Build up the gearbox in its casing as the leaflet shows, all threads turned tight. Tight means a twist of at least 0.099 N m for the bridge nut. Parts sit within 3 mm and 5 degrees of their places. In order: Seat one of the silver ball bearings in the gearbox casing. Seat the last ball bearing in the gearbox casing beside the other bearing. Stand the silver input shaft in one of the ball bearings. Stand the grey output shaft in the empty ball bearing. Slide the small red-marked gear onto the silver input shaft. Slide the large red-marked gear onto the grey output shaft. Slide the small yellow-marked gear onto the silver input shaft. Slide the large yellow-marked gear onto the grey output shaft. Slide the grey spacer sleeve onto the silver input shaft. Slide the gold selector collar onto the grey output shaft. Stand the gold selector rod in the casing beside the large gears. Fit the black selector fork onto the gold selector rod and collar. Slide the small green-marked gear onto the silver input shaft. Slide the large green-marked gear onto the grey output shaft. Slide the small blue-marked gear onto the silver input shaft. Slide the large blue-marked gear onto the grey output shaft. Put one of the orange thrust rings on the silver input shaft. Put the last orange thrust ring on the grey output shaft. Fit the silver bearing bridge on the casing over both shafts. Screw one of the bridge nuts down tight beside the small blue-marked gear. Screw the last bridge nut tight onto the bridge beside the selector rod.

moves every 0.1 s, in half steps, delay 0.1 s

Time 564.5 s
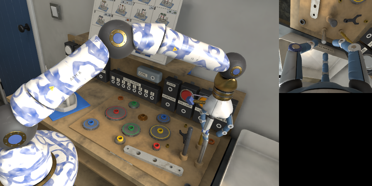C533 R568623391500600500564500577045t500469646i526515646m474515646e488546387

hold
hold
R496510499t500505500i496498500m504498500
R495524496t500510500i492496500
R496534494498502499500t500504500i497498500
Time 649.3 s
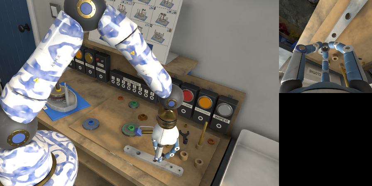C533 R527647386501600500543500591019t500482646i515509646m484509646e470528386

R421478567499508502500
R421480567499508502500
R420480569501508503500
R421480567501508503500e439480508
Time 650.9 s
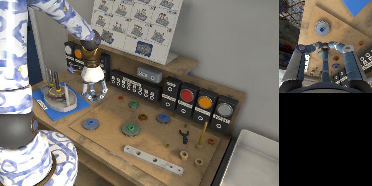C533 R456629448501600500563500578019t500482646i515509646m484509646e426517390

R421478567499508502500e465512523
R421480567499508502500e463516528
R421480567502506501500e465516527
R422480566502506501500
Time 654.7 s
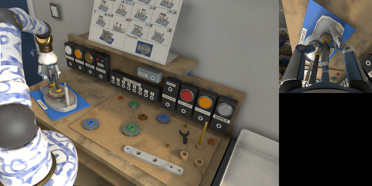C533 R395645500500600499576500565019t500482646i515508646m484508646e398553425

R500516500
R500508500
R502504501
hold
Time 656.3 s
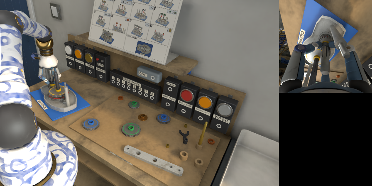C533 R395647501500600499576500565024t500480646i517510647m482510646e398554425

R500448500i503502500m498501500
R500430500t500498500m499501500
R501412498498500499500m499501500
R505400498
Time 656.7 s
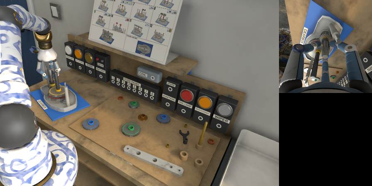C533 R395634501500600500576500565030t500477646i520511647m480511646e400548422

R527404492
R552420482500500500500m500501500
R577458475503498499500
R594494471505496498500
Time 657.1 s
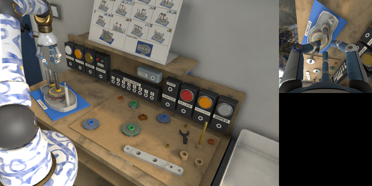C533 R403615498500600500576499565031t500476646i520512647m479512646e405539417

R601518468506496496500e525462469
R601526468506496496500e523470475
R599528469506496496500
R600530467506496496500
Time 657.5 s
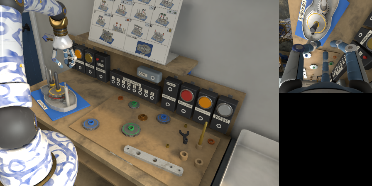C533 R421618492502600504574496567031t500476646i520512647m480512647e410533412

R600530467506496496500
R600530467507496494500
R597530468507496494500
R599530469506496496500
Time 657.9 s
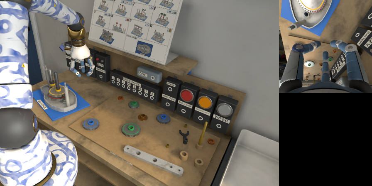C533 R443625485505599509572490569031t500476646i520512647m480512647e418528409

R600530467506496496500
R600530467506496496500
R599530469508496497500
R600530467509496495500
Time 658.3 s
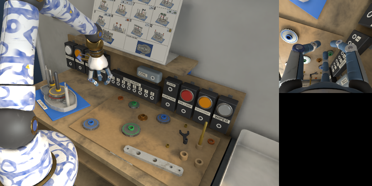C533 R465632478507599514569485571031t500476646i520512647m480512647e427527408

R598528466507498494500
R600530467506496496500
R599530469506496496500
R600530467507496494500e558516502
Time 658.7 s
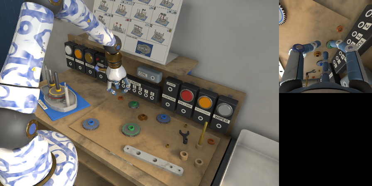C533 R489640470509598520566479572031t500476646i520512647m480512647e443529408

R597530468507496494500
R597532468506496496500
R581528475506498496500
R562526480505498498500
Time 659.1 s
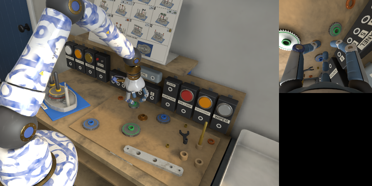C533 R508646464511596524563474573031t500476646i520512647m480512647e454533408

R539520488503498497500
R522514494
R510506497
hold
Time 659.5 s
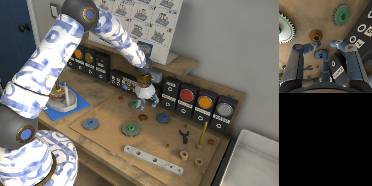C533 R518650461512596526562472573031t500476646i520512647m480512647e462536407

R500500500
hold
hold
hold
R499522502
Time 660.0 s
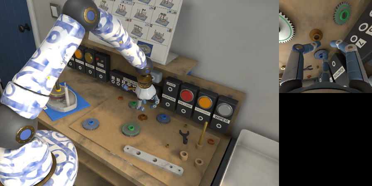C533 R518651461513596527562472573031t500476646i520512647m480512647e462537407

R501544503
R501542503
R500528500
R499516497
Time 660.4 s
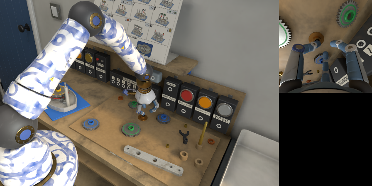C533 R518658462513596526562472573031t500476646i520512647m480512647e465540409

R501508498
R501502496
R503500488
R505500476t500498501
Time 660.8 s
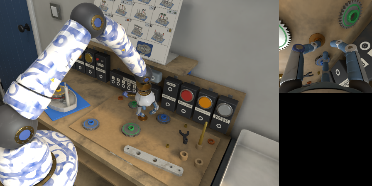C533 R518660461513596527562472573031t500477646i520512647m480512647e466541409

R508500464
R508500458
R509500456
R508500458
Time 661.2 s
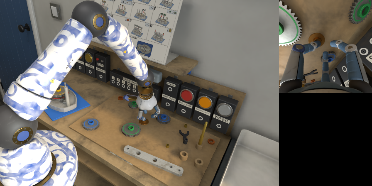C533 R520660453513595527562471573031t500476647i520512647m480512647e468539405

R508500458
R510500459
R509500463
R507500473t500499500
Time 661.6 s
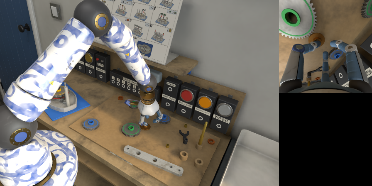C533 R522660443513595527562471573031t500476647i520512647m480512647e472536398

R504498484
R502494494
R500490500
R499484502
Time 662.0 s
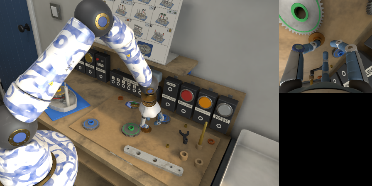C533 R523659442513596527562471573032t500475647i520512647m480512647e473536396

R497480501t500501500
R498474499495498502500
R499470497490494503500
R495468496485490505500
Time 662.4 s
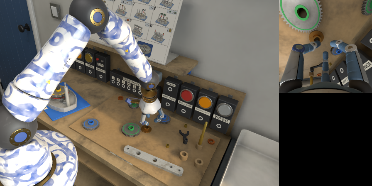C533 R522653441511597524561475575031t500476647i520512647m480512647e468533397

R492470493478488506500
R489484491475486509500
R485500490475486509500
R490512492479488509500
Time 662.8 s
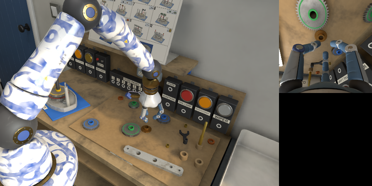C533 R520649439505599510555489583031t500476647i520512647m480512647e465533401

R495518496484490507500
R500518500490494504500
R500514500
R498508499
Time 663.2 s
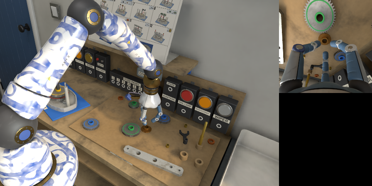C533 R519653438500600500550500586031t500476647i520512647m480512647e465537406

hold
R500500500
hold
hold
R501510498t500498500i502501500m498501500e498508510
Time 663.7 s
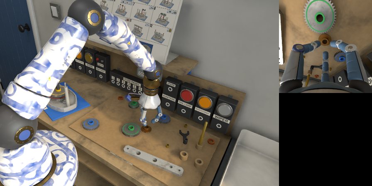C533 R519654438500600500550500586031t500476647i520512647m480512647e466538406

R499522497e502512512
R499528497
R499530497
R499526497
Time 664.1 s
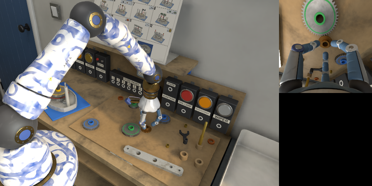C533 R519659437500600500550500586035t500474647i522513647m478513647e467541408

R500518500
R500512500
R500508500
R500504500
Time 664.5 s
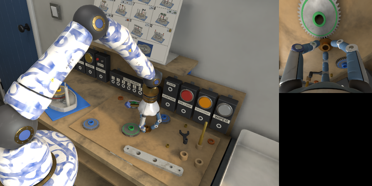C533 R519662438500600500550500586035t500474647i522513647m478513647e468542409

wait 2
Rt500505500i495497500m504497500
hold
Rt500506500m504497500
Rt500501499i497499499m502499499
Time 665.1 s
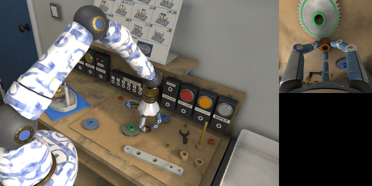C533 R519662438500600500550500586031t500478647i521512648m479512647e468543409

Rt500505498i493496497m506497497
Rt500508496i489494495m511494495
Rt500510496i487492494m513493494
hold
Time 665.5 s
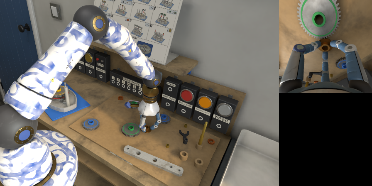C533 R519662438500600500550500586031t500478647i520512647m478511647e468543409

R501496498
R501484498
R490468503
R476454512
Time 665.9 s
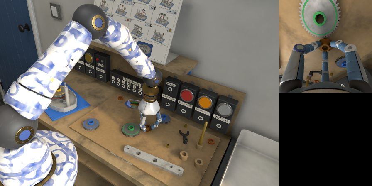C533 R519660437500600500550500586031t500478647i520512647m478511647e468542409

R454446523
R431446533498502499500
R414452541
R407458544499502502500
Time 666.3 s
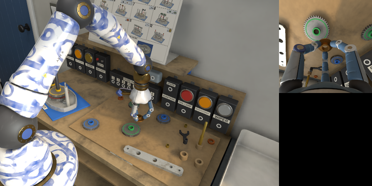C533 R507649443501600500551500586031t500478647i520512647m478511647e458534407

R407462544499504502500
R407464544
R404464545500502500500
R407466544499502502500
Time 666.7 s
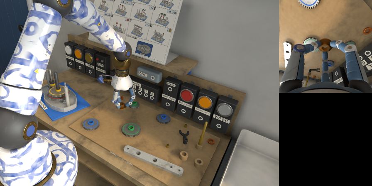C533 R486641453501600500553500585031t500478647i520512647m478511647e445528406

R407464544499502502500
R409464545500502500500
R407464544502504501500
R407466544e455496499
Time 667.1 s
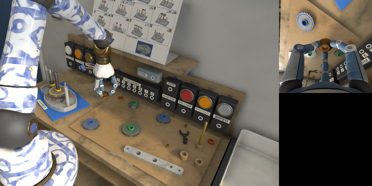C533 R466633463501600500555500584031t500478647i520512647m478511647e434525404

R409464545499502502500
R407464544499502502500
R407464544
R407464544500502500500
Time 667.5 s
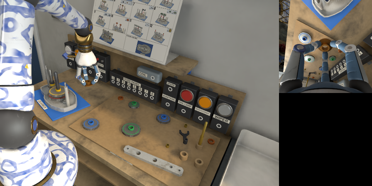C533 R446626473500600500556500583031t500478647i520512647m478511647e425524404

R405468544500504500500
R406472542
R412478538499502502500
R426488528
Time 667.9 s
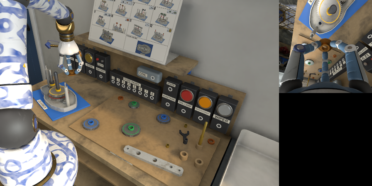C533 R425619482501600500558500581031t500478647i520512647m478511647e417526406

R445498519
R466502510502500501500
R483502506
R495502502
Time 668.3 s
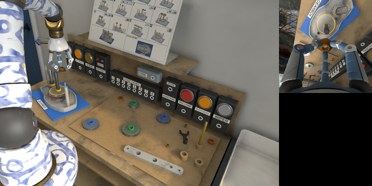C533 R415618486501600500558500581031t500478647i520512647m478511647e412529409

R498500499
hold
hold
hold
hold
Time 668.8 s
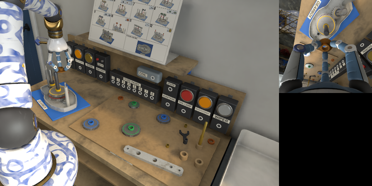C533 R414619486500600500558500581031t500478647i520512647m478511647e412529409

hold
R490500503
R476502506
R467504506
R467506506
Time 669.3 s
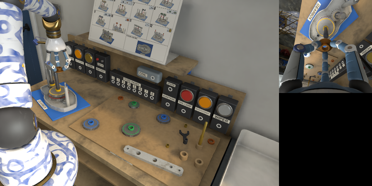C533 R410619487500600500558500581031t500478647i520512647m478511647e410530410

R476510506
R488512504
R496510500501500503500
R498510499
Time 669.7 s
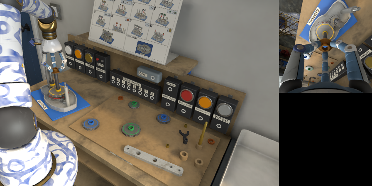C533 R407622488500600500559500581031t500478647i520512647m478511647e409532411

R500510500
R500510500
R501512498
R501516498
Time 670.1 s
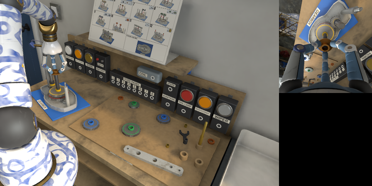C533 R407624488499600500559500581031t500478647i520512647m478511647e409532412

R500526500
R500538500
R500552500
R500564500e486524518
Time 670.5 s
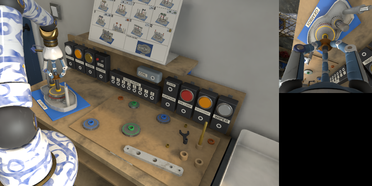C533 R406633488499600500558500581031t500478647i520512647m478511647e409535414

R502560501e486524518
R501550498e493518517
R501536498e497512512
R500524500e499510508
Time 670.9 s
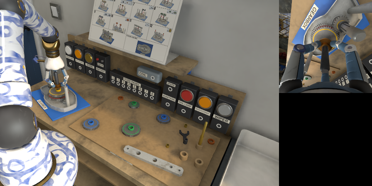C533 R407643488499600500559501581031t500478647i520512647m478511647e407539417

R500514500e500506504
R500508500
R500504500
hold
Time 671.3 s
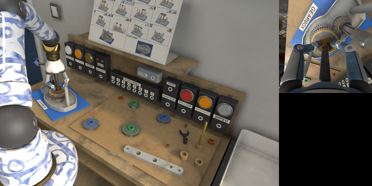C533 R406646488499600500558500581031t500478647i520512647m478511647e406540419

hold
Rt500508497i489493495m512494495
R500498500t500503498i495497497m506498497
Rt500496499i502501499m500502499
R500494500t500494500i505502500m497503500
R500484500t500493500i505503500m496503500
R501470498t500497500m497502500
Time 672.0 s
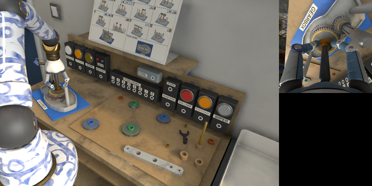C533 R406645488499600500558500581037t500473646i522513647m477513647e407540418

R501450498t500499500
R500432500
R500414500
R503402497498502499500
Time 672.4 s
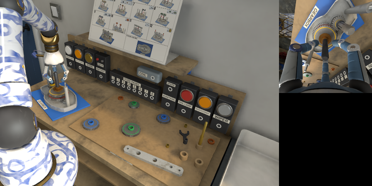C533 R406633488499600501559500581042t500471646i525515647m475514646e407536415

R517400490
R535412477
R560436464
R578462452
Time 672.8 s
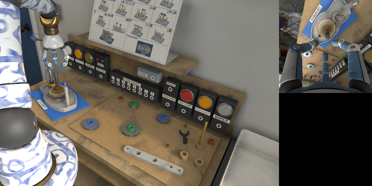C533 R414612483499600501559500581042t500471646i525515647m475514646e413526405

R587484445498502499500
R589498441
R590504442
R590504443
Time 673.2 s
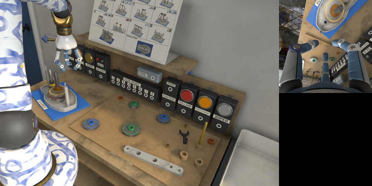C533 R430611472499600500560500580042t500471646i525515647m475514646e419520397

R590504443498502499500
R590504443
R590504443
R591504446501502498500
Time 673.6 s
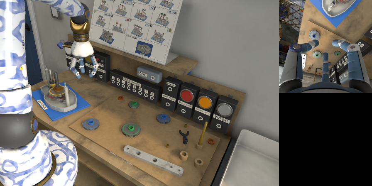C533 R450611460499600500560500580042t500471646i525515647m475514646e425516390

R592504449
R591504450e517498494
R595506452498502499500
R596506455
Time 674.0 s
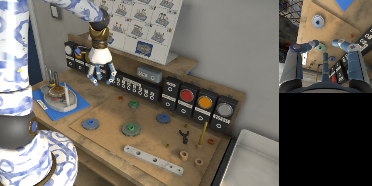C533 R470613448499600501561500579042t500471646i525515647m475514646e430515386

R595504456
R597504457
R597504462
R599504462499502497500
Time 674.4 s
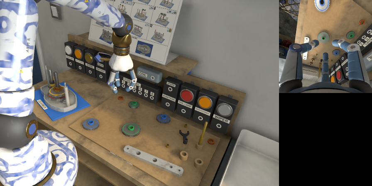C533 R491614439499600500562500579042t500471646i525515647m475514646e437516387

R599504462
R599504464
R601506468
R603506470501502498500
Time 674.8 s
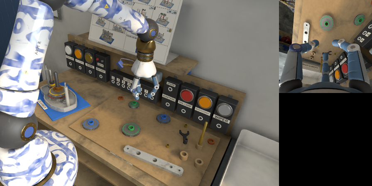C533 R515615430499600500562501578042t500471646i525515647m475514646e450522394

R602504472
R600504471e563540521
R600506471
R601506474501502498500
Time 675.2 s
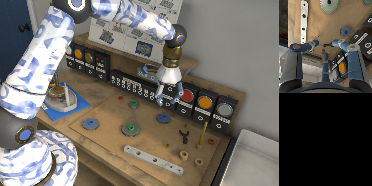C533 R537616424499600500563501578042t500471646i525515647m475514646e464530398

R603504475
R604506473
R601510474
R598514475501502498500
